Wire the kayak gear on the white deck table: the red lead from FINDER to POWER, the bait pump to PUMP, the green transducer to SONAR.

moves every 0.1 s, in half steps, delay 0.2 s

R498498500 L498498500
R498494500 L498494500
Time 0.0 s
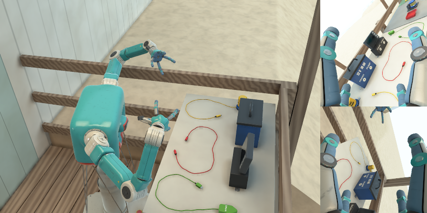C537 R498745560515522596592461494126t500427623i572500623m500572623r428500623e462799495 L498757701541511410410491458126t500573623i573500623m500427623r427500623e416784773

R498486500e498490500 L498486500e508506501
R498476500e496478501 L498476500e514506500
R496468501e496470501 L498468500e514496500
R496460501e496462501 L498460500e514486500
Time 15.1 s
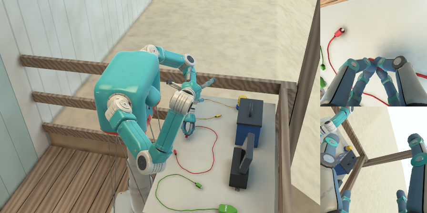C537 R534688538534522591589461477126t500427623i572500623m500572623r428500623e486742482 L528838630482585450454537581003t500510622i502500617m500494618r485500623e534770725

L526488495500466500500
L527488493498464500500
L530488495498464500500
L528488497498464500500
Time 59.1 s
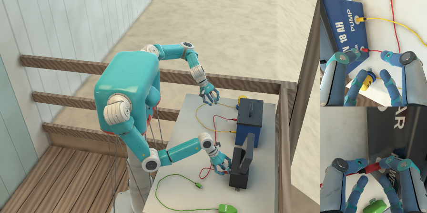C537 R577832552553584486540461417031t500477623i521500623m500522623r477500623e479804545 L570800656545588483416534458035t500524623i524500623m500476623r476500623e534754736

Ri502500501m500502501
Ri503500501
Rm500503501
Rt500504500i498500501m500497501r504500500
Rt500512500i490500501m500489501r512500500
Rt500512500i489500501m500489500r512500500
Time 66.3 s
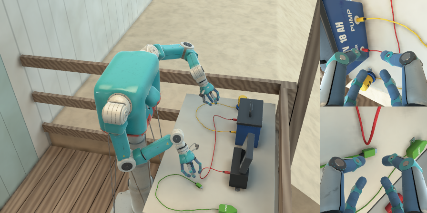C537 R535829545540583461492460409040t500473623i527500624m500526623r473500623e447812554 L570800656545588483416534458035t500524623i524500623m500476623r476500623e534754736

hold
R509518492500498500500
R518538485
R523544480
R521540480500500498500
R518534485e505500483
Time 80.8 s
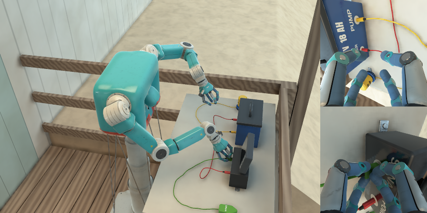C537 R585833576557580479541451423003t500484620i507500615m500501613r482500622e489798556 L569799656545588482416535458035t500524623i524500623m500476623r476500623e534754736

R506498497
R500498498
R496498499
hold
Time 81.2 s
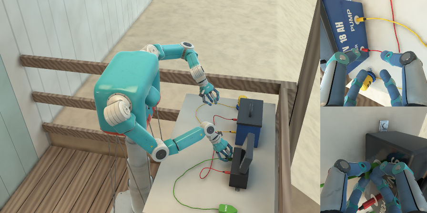C537 R585833576557579479540451423003t500484620i507500615m500501613r482500622e489798556 L570800656545588483416534458035t500524623i524500623m500476623r476500623e534754736

hold
R498498498t500524483i476500481m500481482r537500470
R500498498t500509496i490500495m500493495r515500493
Rt500499500i500500501m500501500r499500500
Rt500498500i501500500m500502500r498500500
Rt500497500i502500499m500504501r497500500
R498500498t500497500i502500499m500505501r497500500
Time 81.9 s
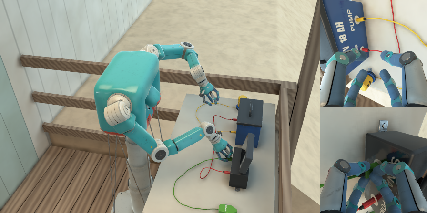C537 R585833576558579479540450423004t500483621i509500617m500500613r480500623e488799556 L570800656545588483416534458035t500524623i524500623m500476623r476500623e534754736

R496498499t500493501i508500503m500516506r495500500
R494496501t500492501i511500505m500518507
R491492504t500492501i512500505m500517507
R485486505t500497502i509500504m500512505
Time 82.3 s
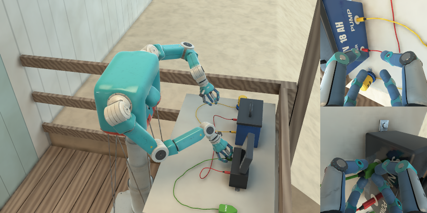C537 R585833576558579479540450423015t500478621i513500617m500507615r477500623e488799556 L570800656545588483416534458035t500524623i524500623m500476623r476500623e534754736

R478478502t500501501
R473472497i503500501m500504501
R460464483m500503501
R452456468e466520471
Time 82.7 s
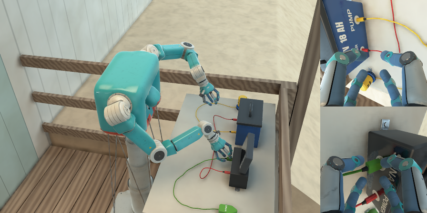C537 R582831576558579479540450423038t500472623i524500623m500524622r474500623e486800556 L570800656545588483416534458035t500524623i524500623m500476623r476500623e534754736

R445454451e463520462
R444454437i501500500e460518458
R445454431e464514458
R449458428500500502500e468510457
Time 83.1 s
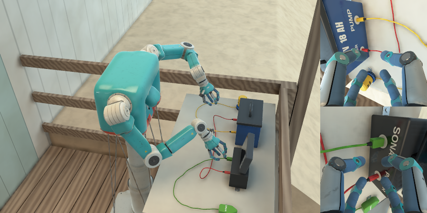C537 R573824571558579480540450423039t500473623i526500623m500526623r474500623e478804550 L570800656545588482416534458035t500524623i524500623m500476623r476500623e534754736

R452460423501500506500e474506456
R454462423501500506500e478502457
R454464423501500508500e480500457
R455464421501500508500e484498456
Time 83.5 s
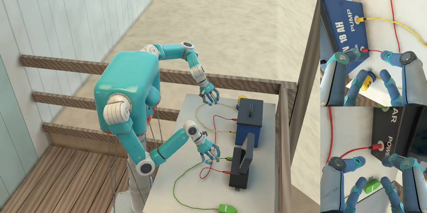C537 R560813553556580480541452423039t500473623i526500623m500526623r474500623e471807541 L570800656545588483416534458035t500524623i524500623m500476623r476500623e534754736

R455464421503502508500e484496456
R457466420503502508500
R457466418501500506500
R457468420501500506500
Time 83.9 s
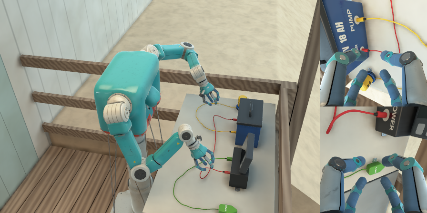C537 R550806536552584482544456422039t500473623i526500623m500526623r474500623e467806531 L570800656545588483416534458035t500524623i524500623m500476623r476500623e534754736

R463470427501500508500
R469474438501500506500
R477480451501500504500
R484486466
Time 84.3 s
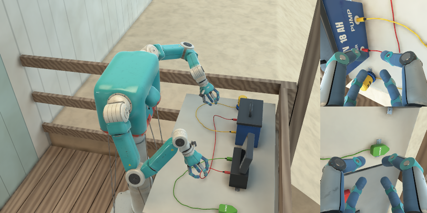C537 R541800518547586483546459421039t500473623i526500623m500526623r474500623e464804522 L570800656545588483416534458035t500524623i524500623m500476623r476500623e534754736

R491492483500500502500
hold
hold
hold
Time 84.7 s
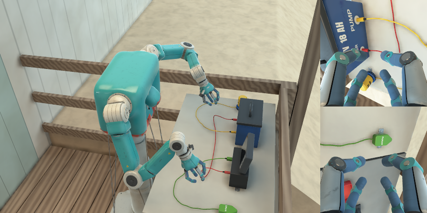C537 R538797510545588484547461421039t500473623i526500623m500526623r474500623e463803518 L570800656545588483416534458035t500524623i524500623m500476623r476500623e534754736

hold
hold
hold
hold
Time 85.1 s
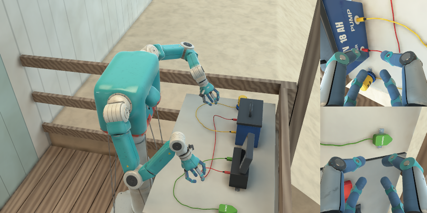C537 R538797510545588484547461421039t500473623i526500623m500526623r474500623e463802518 L570800656545588483416534458035t500524623i524500623m500476623r476500623e534754736

hold
hold
hold
hold
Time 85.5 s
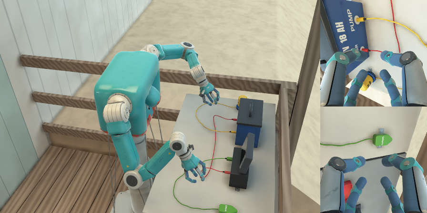C537 R538797510545588484547461421039t500473623i526500623m500526623r474500623e463802518 L570800656545588483416534458035t500524623i524500623m500476623r476500623e534754736

done
